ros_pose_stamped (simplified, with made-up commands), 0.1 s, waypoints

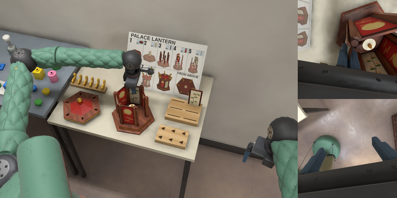R 510 -537 340, 0 0 -100, 0 -100 0, 110. L 727 113 138, 0 0 -100, -95 -31 0, 3. Base. Camera -48 -439 1236, 54 33 -78, 50 -87 -2
right_pose: {position: {x: 0.5097, y: -0.5373, z: 0.3397}, orientation: {x: -1.000, y: 0.000, z: 0.001, w: 0.001}}
right_gripper: {position: 0.1100}
left_pose: {position: {x: 0.7273, y: 0.1129, z: 0.1375}, orientation: {x: 0.810, y: -0.586, z: -0.002, w: 0.000}}
left_gripper: {position: 0.0030}
base: {forward: 0.0000, left: 0.0000, turn_left: 0.000}

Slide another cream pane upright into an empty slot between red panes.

right_pose: {position: {x: 0.5098, y: -0.5371, z: 0.3398}, orientation: {x: -1.000, y: 0.000, z: 0.000, w: 0.000}}
left_pose: {position: {x: 0.7272, y: 0.1131, z: 0.1375}, orientation: {x: 0.810, y: -0.586, z: -0.002, w: 0.000}}
left_gripper: {position: 0.0240}
base: {forward: 0.0000, left: 0.0001, turn_left: 0.000}
